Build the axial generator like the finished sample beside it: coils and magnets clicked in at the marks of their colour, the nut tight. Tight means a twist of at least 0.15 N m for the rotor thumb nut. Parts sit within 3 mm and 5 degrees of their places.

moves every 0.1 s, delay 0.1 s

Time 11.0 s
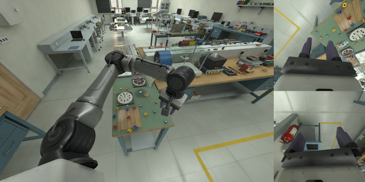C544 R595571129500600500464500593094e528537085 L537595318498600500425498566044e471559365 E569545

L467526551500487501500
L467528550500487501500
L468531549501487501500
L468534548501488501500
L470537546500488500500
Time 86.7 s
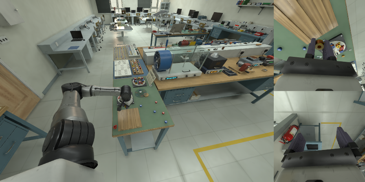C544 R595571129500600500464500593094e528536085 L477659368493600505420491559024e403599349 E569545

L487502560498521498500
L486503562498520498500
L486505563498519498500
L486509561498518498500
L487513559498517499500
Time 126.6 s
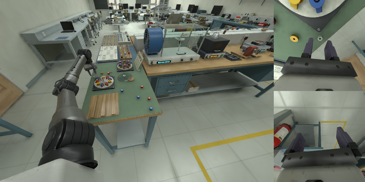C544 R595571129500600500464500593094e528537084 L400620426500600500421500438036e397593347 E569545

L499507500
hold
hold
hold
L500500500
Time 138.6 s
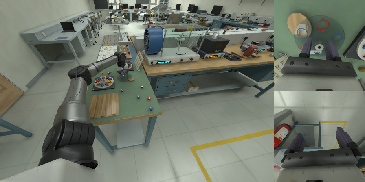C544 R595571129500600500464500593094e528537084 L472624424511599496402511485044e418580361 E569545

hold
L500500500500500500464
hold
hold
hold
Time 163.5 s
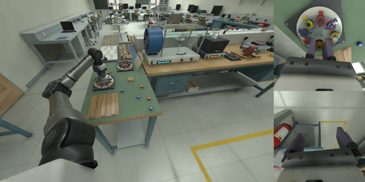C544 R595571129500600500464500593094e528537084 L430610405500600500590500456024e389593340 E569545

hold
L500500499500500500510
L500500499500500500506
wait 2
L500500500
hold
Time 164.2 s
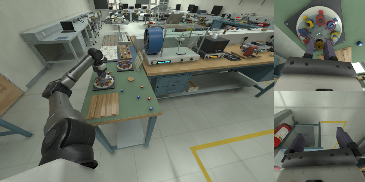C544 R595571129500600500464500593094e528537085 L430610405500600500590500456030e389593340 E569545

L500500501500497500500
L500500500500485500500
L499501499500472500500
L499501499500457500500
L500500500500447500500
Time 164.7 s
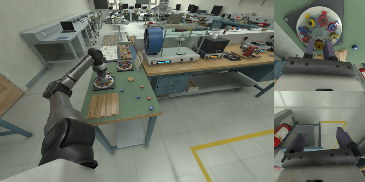C544 R595571129500600500464500593094e528537084 L430610405500600500596500474030e389593340 E569545

L500500500500442500500e503506501
L500500500500441500500
L500500500500441500500e502503501
L500500500500441500500e501500501
L500500500500441500500e500499500
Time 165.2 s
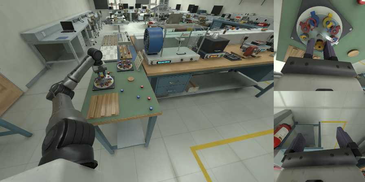C544 R595571129500600500464500593094e528537085 L430610405500600500575500566030e391597341 E569545

L500500500500441500500e500500500
L500500500500441500500e500500500
L500500500500441500500e500500500
L500500500500441500500e500500500
L500500500500441500500e500500500
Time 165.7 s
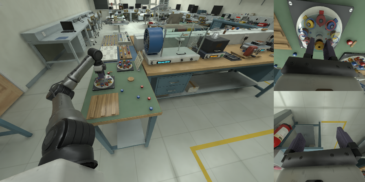C544 R595571129500600500464500593094e528537085 L430610405500600500482500598030e391597341 E569545

L500500500500441500500e500500500
L500500500500441500500e500500500
L500500500500441500500e500500500
L500500500500441500500e500500500
L500500500500441500500e500500500
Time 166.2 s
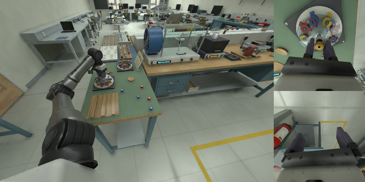C544 R595571129500600500464500593094e528537085 L430610405500600500406500534030e391597341 E569545

L500500500500441500500e500500500
L500500500500441500500e500500500
L500500500500441500500e500500500
L500500500500441500500e499500499
L500500500501441500500e499500499
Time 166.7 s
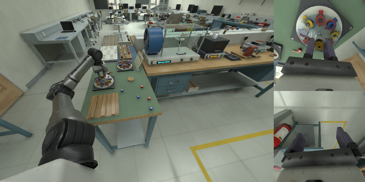C544 R595571129500600500464500593094e528537085 L430610405500600500423499437030e391596341 E569545

L500500500501441500500e500500500
L500500500500442500500e500500500
L500500500500441500500e500500500
L500500500500443500500e500500500
L500500500500450500500e500500500
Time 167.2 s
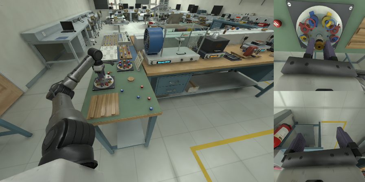C544 R595571129500600500464500593094e528537085 L430610405500600500515500401030e391596341 E569545

L500500500500460500500
L500500500500477500500
hold
hold
L500500500500500500486
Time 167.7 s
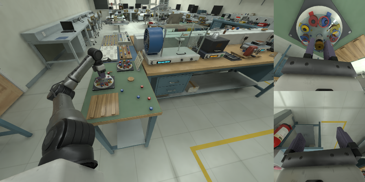C544 R595571129500600500464500593094e528537085 L430610405500600500566500425030e391597341 E569545

Le498497499
hold
hold
hold
hold
hold
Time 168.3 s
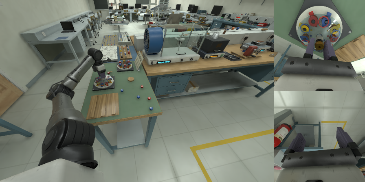C544 R595571129500600500464500593094e528537085 L430610405500600500566500425030e391596341 E569545

hold
hold
hold
hold
L500500500500508500500
L500500500500520500500
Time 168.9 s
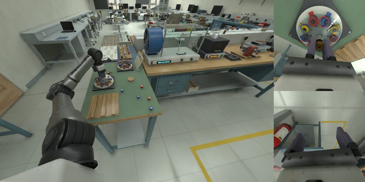C544 R595571129500600500464500593094e528537085 L430610405500600500566500425023e391596341 E569545

L500500500500536500500
L500500500500549500500e496492499
L500500500500556500500
L500500500500558500500
L500500500500559500500e501502500
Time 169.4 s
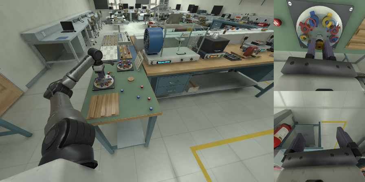C544 R595571129500600500464500593094e528537085 L430610405500600500496500400023e390594341 E569545

L500500500500559500500
L500500500500559500500
L500500500500559500500
L500500500500559500500e501503500
L500500500500559500500
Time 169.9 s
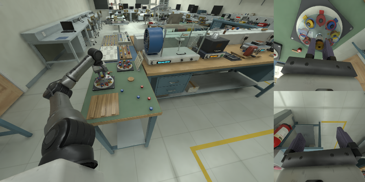C544 R595571129500600500464500593094e528537084 L430611405500600500412500452023e389594340 E569545

L500500500500559500500
L500500500500559500500e500500500
L500500500500559500500
L500500500500559500500
L500500500500559500500
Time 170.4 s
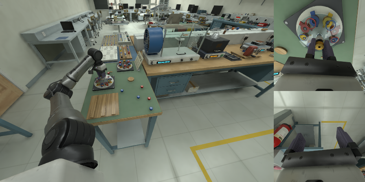C544 R595571129500600500464500593094e528537084 L430611405500600500414500551023e390594340 E569545

L500500500500559500500e502503501
L500500500500559500500
L500500500500559500500
L500500500500559500500
L500500500500559500500e502503501
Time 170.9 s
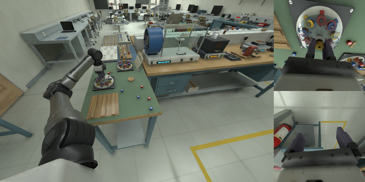C544 R595571129500600500464500593094e528537084 L430611405500600500500500600023e389594340 E569545

L500500500500559500500
L500500500500559500500
L500500500500559500500e500498501
L500500500500559500500e502503501
L500500500500559500500
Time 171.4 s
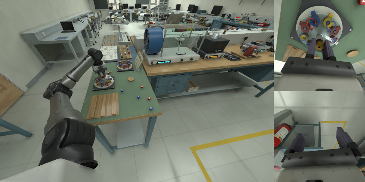C544 R595571129500600500464500593094e528537084 L430611405500600500586500551023e389594340 E569545

L500500500500559500500
L500500500500554500500
L500500500500546500500
L500500500500531500500
L500500500500515500500
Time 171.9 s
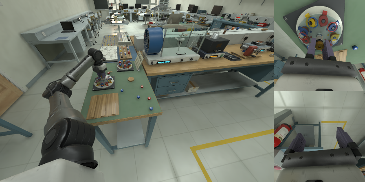C544 R595571129500600500464500593094e528537084 L430611405500600500593500463023e389593340 E569545

hold
hold
L500500500500500500510
L500500500500500500507
hold
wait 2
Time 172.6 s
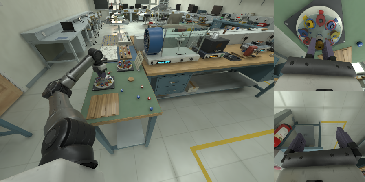C544 R595571129500600500464500593094e528537084 L430611405500600500590500456028e389593340 E569545

L500500500500492500500
L500500500500479500500
L500500500500464500500e500503499
L500500500500451500500
L500500500500444500500
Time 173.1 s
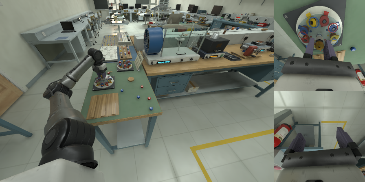C544 R595571129500600500464500593094e528537084 L430611405500600500598500482030e389594340 E569545

L500500500500442500500
L500500500500441501500e503505501
L500500500500441501500
L500500500500441500500e501502500
L500500500500441500500e500500500
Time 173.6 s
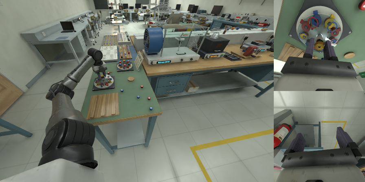C544 R595571129500600500464500593094e528537085 L430611405500600500568500573030e391597341 E569545

L500500500500441500500e500500500
L500500500500441500500e500500500
L500500500500441500500e500500500
L500500500500441500500e500500500
L500500500500441500500e500500500
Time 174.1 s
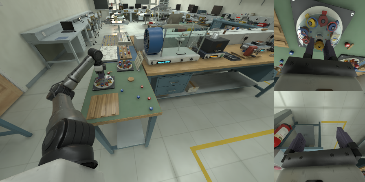C544 R595571129500600500464500593094e528537084 L430611405500600500471500596030e391597341 E569545

L500500500500441500500e500500500
L500500500500441500500e499498500
L500500500500441500500
L500500500500441500500e500500500
L500500500500441500500e499499499
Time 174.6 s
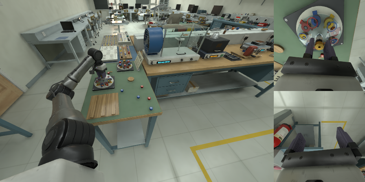C544 R595571129500600500464500593094e528537085 L430610405500600500403500524030e391597341 E569545

L500500500500441500500e498497499
L500500500500441500500
L500500500500441500500e500501500
L500500500500441500500e500500500
L500500500500441500500e498497499
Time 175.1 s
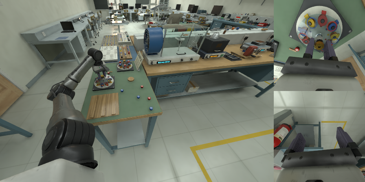C544 R595571129500600500464500593094e528537084 L430611405500600500430500429030e391597341 E569545

L500500500500441500500
L500500500500441500500e500500500
L500500500500441500500e499498500
L500500500500446500500
L500500500500454500500e500501500
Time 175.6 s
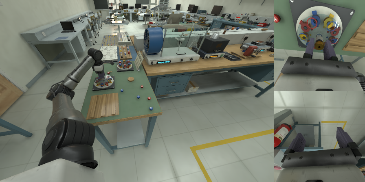C544 R595571129500600500464500593094e528537085 L430611405500600500526500403030e391597341 E569545

L500500500500469500500
hold
L500500500500496500500
L500500500
hold
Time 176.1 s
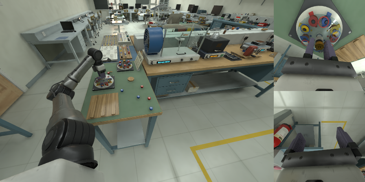C544 R595571129500600500464500593094e528537085 L430610405500600500566500425030e391597341 E569545

L500500500500501500486
hold
hold
hold
hold
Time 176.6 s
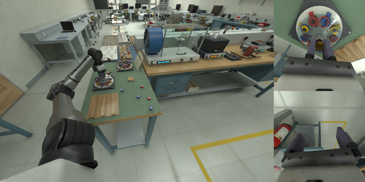C544 R595571129500600500464500593094e528537085 L430610405500600500566500425024e391597341 E569545

L500500500500508500500
L500500500500520500492
L500500500500535500500e497494499
L500500500500548500500
L500500500500556500500e495491498
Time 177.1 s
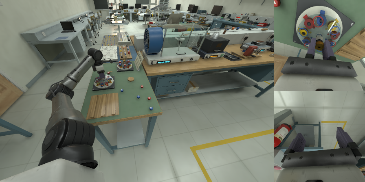C544 R595571129500600500464500593094e528537085 L430611405500600500537500407024e391596341 E569545

L500500500500559500500
L500500500500560500500e500500500
L500500500500559500500
L500500500500559500500
L500500500500559500500e500500500
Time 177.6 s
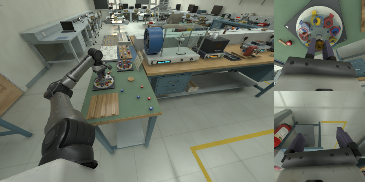C544 R595571129500600500464500593094e528537085 L430611405500600500439500421024e390594341 E569545

L500500500500559500500
L500500500500559500500
L500500500500559500500
L500500500500559500500e501502500
L500500500500559500500
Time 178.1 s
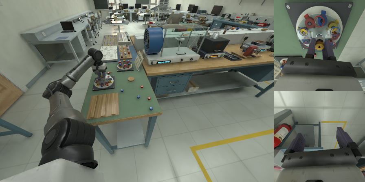C544 R595571129500600500464500593094e528537085 L430611405500600500401500512024e389593340 E569545

L500500500500559500500
L500500500500559500500
L500500500500559500500e502504501
L500500500500559500500
L500500500500559500500
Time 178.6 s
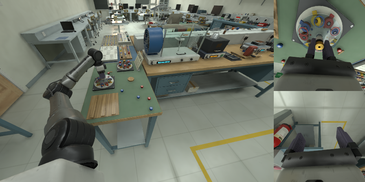C544 R595571129500600500464500593094e528537084 L430611405500600500460500591024e389594340 E569545

L500500500500560500500
L500500500500559500500e502503501
L500500500500559500500
L500500500500559500500
L500500500500559500500
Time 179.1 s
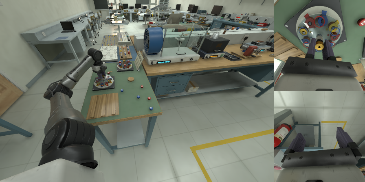C544 R595571129500600500464500593094e528537085 L430611405500600500558500581024e390594340 E569545

L500500500500559500500e502503501
L500500500500559500500
L500500500500559500500
L500500500500555500500
L500500500500546500500
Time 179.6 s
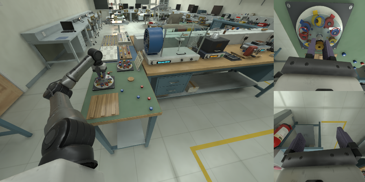C544 R595571129500600500464500593094e528537084 L430611405500600500600500492024e389594340 E569545

L500500500500531500500
L500500500500515500500
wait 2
L500500500500500500510
L500500500500500500506
hold
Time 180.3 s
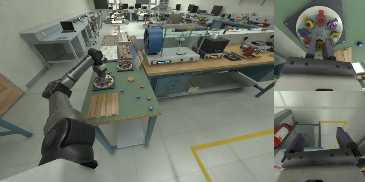C544 R595571129500600500464500593094e528537084 L430611405500600500590500456024e389593340 E569545

hold
hold
hold
L500500500500497500500
L500500500500486500500
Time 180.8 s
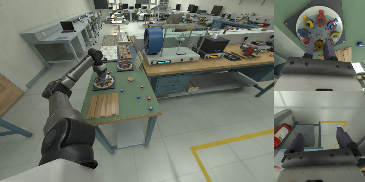C544 R595571129500600500464500593094e528537084 L430611405500600500590500456030e389593340 E569545

L500500500500472500500
L500500500500457500500e501503500
L500500500500447500500
L500500500500442501500
L500500500500441500500
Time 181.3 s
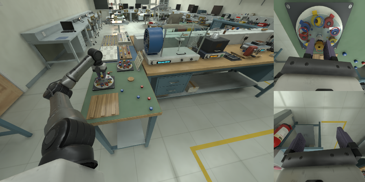C544 R595571129500600500464500593094e528537085 L430611405501600500600499510030e389594340 E569545

L500500500500441500500
L499500500500441500500e502503501
L500500500500441500500e500500500
L500500500500441500500e499498500
L500500500500441500500e500500500
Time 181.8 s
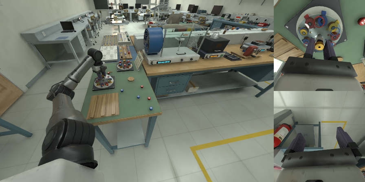C544 R595571129500600500464500593094e528537085 L430611405500600500542500591030e391597341 E569545

L500500500500441500500e500499500
L500500500500441500500e500500500
L500500500500441500500e500500500
L500500500500441500500e500500500
L500500500500442500500e500499500
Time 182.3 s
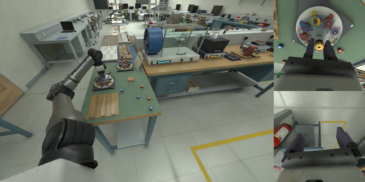C544 R595571129500600500464500593094e528537084 L430611405500600500443500582030e391597341 E569545

L500501500500441500500e500500500
L500500500500441500500e500500500
L500500500500441500500e500500500
L500500500500441500500e500500500
L500500500500441500500e500500500
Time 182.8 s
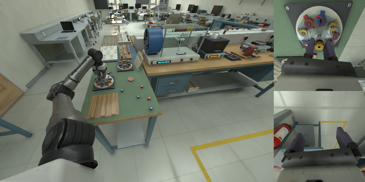C544 R595571129500600500464500593094e528537084 L430611405500600500400500494030e391597341 E569545

L500500500500441500500e500500500
L500500500500441500500e500500500
L500500500500441500500e500500500
L500500500500441500500e500500500
L500500500500441500500e500500500
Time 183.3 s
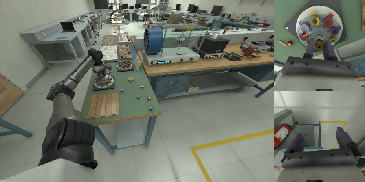C544 R595571129500600500464500593094e528537084 L430611405500600500454500411030e391597341 E569545

L500500500501441500500e500501500
L500500500501443500500e500501500
L500500500500450500500e500500500
L500500500500460500500
L500500500500477500500e500500500
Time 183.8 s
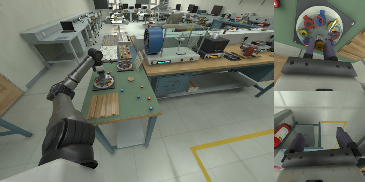C544 R595571129500600500464500593094e528537085 L430611405500600500549500413030e391597341 E569545

hold
L500500500
hold
L500500500500500500486
L500500500
hold
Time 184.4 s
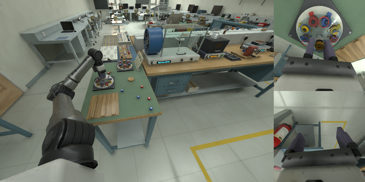C544 R595571129500600500464500593094e528537084 L430611405500600500566500425030e391597341 E569545

hold
hold
hold
L500500500500503500500
L500500500500514500500
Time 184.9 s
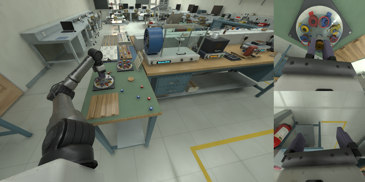C544 R595571129500600500464500593094e528537085 L430611405500600500566500425023e391597341 E569545

L500499500500528500500
L500499500500543500500e496492499
L500499500500553500500
L500499500500557500500
L500499500500559500500
